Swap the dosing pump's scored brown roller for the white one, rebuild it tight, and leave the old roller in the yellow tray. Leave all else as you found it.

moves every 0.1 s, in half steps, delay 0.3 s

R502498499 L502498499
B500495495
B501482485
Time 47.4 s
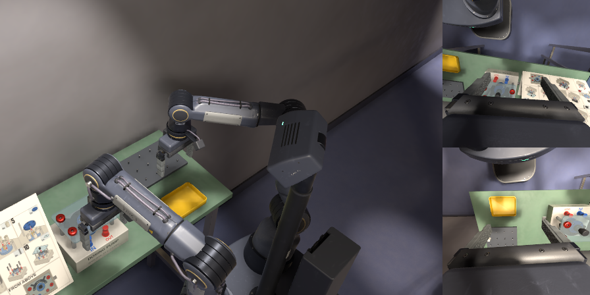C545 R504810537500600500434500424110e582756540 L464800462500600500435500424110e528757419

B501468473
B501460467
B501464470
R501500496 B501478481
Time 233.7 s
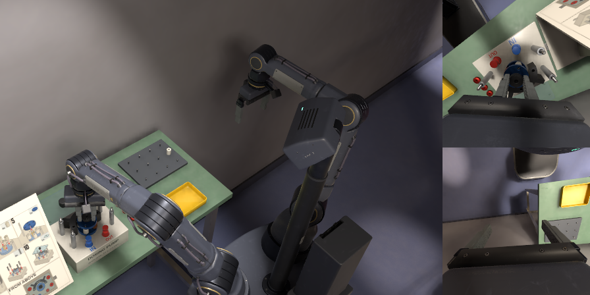C545 R563810602500600500427500432110e626757556 L443843506500600500407500464029e499765454

L497492499500384500500
L497492499500386500500e499498503
L497492499500384500500
L497492499500384500500
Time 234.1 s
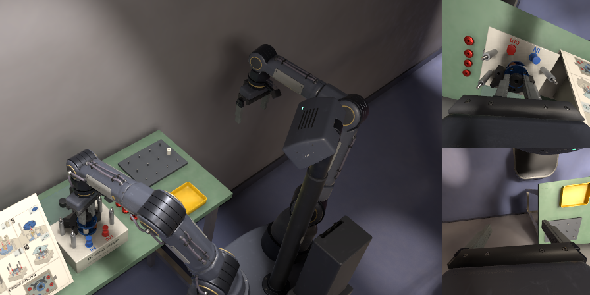C545 R563810602500600500427500432110e626757556 L443843506500600500469500405029e500764455

L497492499500382500500
L497492497501384502500
L499490496498384501500
L499490496498382501500
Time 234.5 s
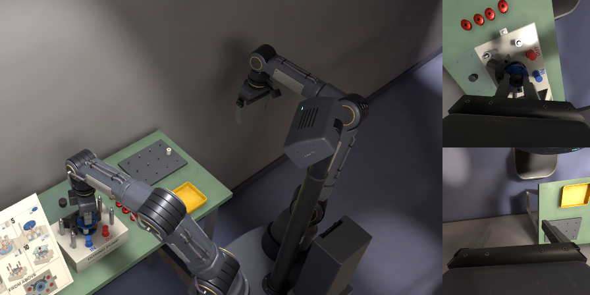C545 R563810602500600500427500432110e627757556 L443843506501600500553500415029e500763456

L499498498498382501500
L499500498500382500500
L499498498500410500500
L501498497498460501500
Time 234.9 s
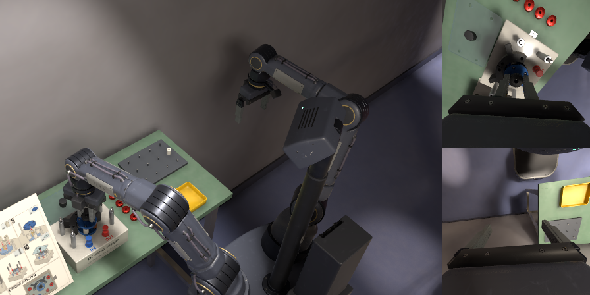C545 R563810602500600500427500432110e627757556 L443842506501600500599499486029e501762458

L501498497499488503500
hold
hold
L501488497
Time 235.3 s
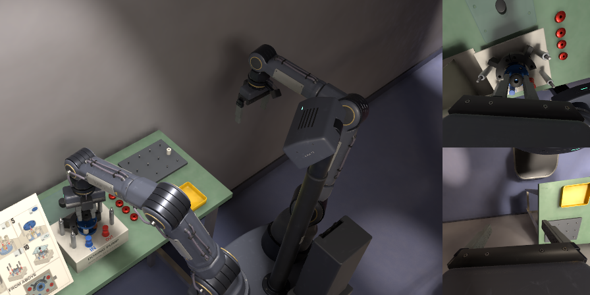C545 R563810602500600500427500432110e627757556 L443842506500600500593500538029e502762459

L503474501500506500500
L505456520500534500500
L507448546500566500500
L509460582500592500500e468516530
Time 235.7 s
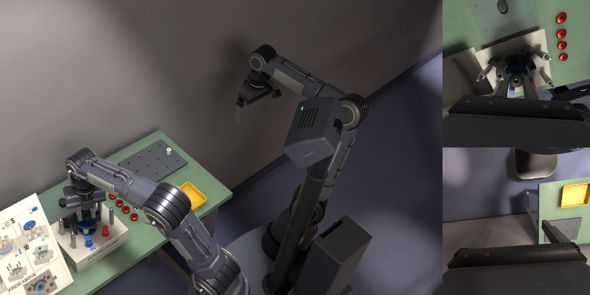C545 R563810602500600500427500432110e627757556 L442841506500600500593500538029e503762459

L512480608500608500500
L514494622500614500500
L515498624500614500500
L516508621502616499500
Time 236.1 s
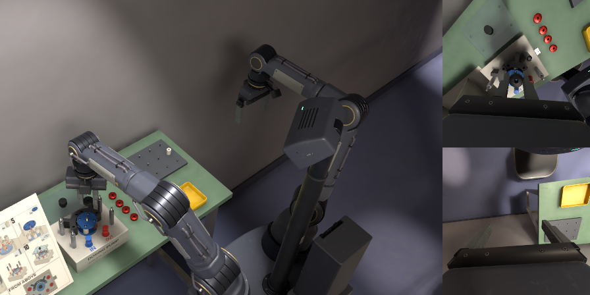C545 R563810602500600500427500432110e627757556 L444832519500600500599500484029e497765465

L515522611502614499500
L511556587500616500500
L507592557501614502500
L503612527503612501500e460542512
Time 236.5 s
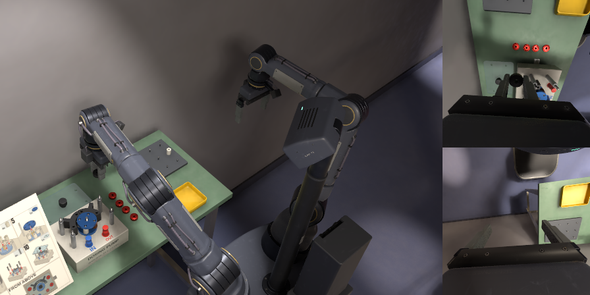C545 R563810602500600500427500432110e627757556 L447833546501600500551499414029e488773482

L502616506502612499500e455544498
L501598497502594499500
L501576497502572499500
L503554497500542500500
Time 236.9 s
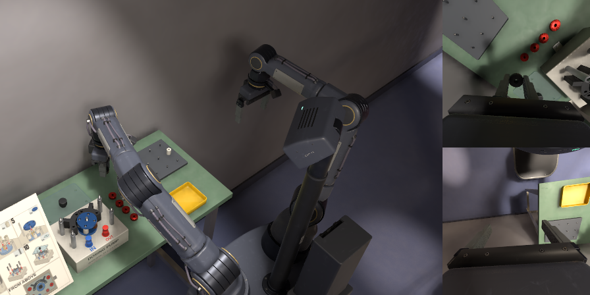C545 R563810602500600500427500432110e627757556 L448854557500600499467499406029e479783487

L501532497
L501514497
hold
L501498497
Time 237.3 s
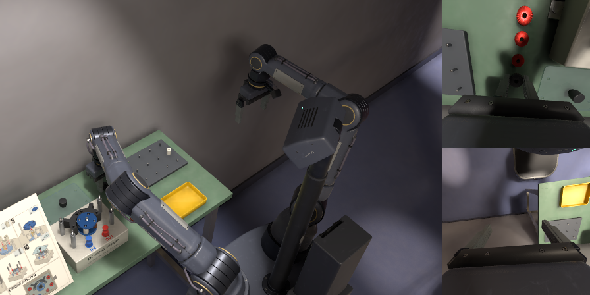C545 R563810602500600500427500432110e627757556 L448868557500600500430500429029e476787487

hold
L502498499500500500514
hold
hold
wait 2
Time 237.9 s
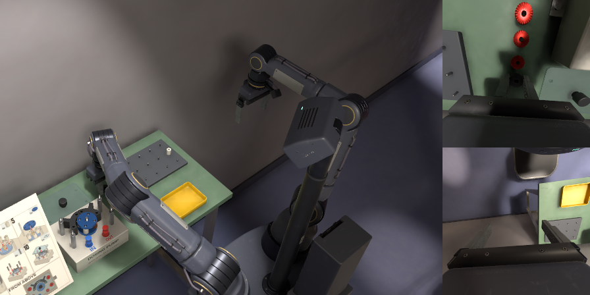C545 R563810602500600500427500432110e627757556 L448870557500600499429500429029e475787487

hold
L499496498
L500484500
L502466499500500500530
L504442499
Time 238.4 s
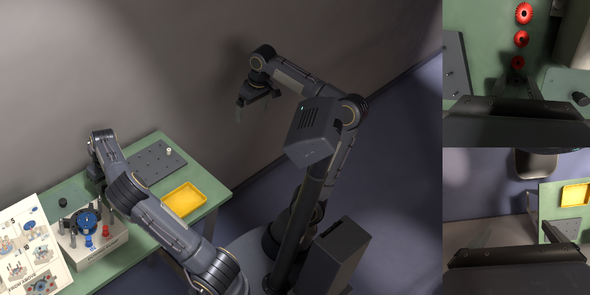C545 R563810602500600500427500432110e627757556 L448870557500600499429500429043e475787487

L501418497
L499396498
L500382494e518478492
L500384468
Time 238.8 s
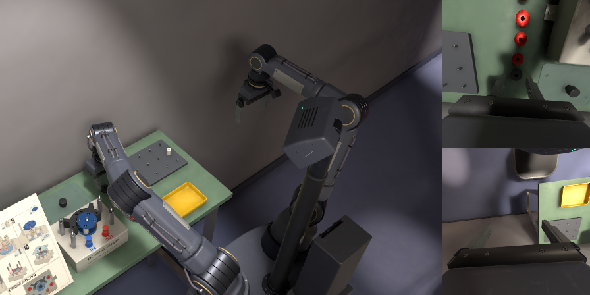C545 R563810602500600500427500432110e627757556 L448859557500600499429500429043e478784486

L495406436500500500500
L491438406
L490474383
L488492371
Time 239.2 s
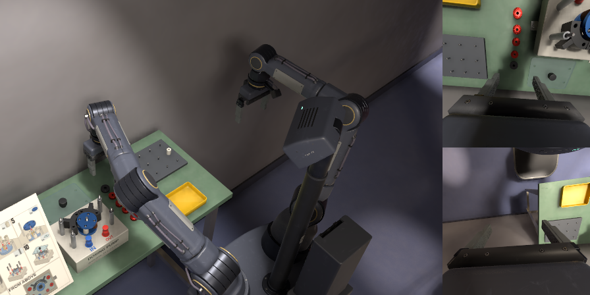C545 R563810602500600500427500432110e627757556 L447835550500600500429500429073e483777480

L488500371
L489512375
L489528388
L492546422
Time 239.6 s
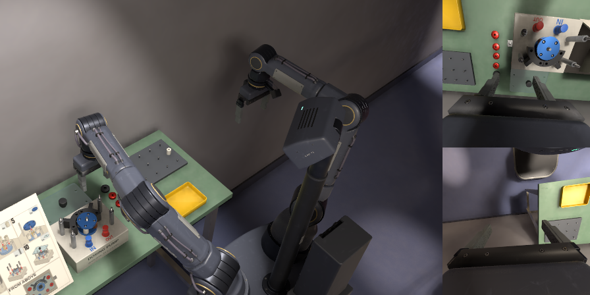C545 R563810602500600500427500432110e627757556 L444832524500600500429500429073e491768461

L497558459
L500552483
L502538493500500500460
L502520499501500502460
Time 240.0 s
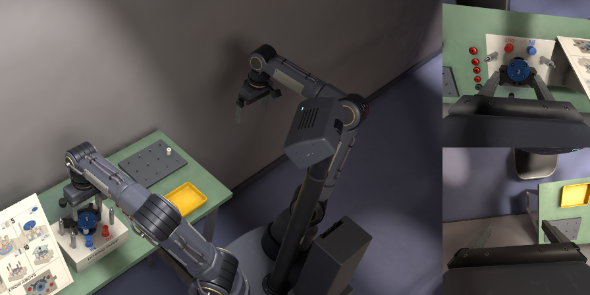C545 R563810602500600500427500432110e626757556 L442841506501600500429500429073e497766452

L502506499501500502460
hold
hold
L502498499500500500460
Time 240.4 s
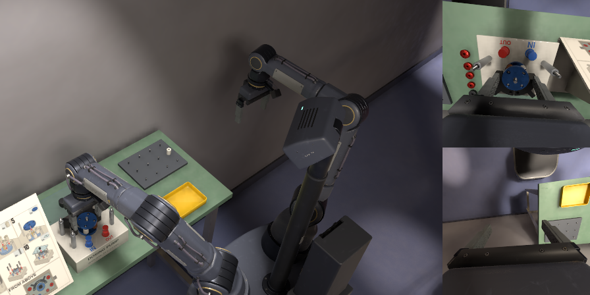C545 R563810602500600500427500432110e627757556 L442847506500600500429500429073e496766452

L501498497500500500490
L499498498500500500490
L499498498498500501490
hold
hold
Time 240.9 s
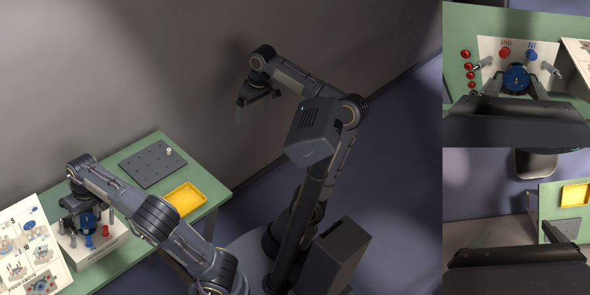C545 R563810602500600500427500432110e627757556 L443847506500600500429501429057e496766452

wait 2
L501484497
L501472497
L499468498
L501466502
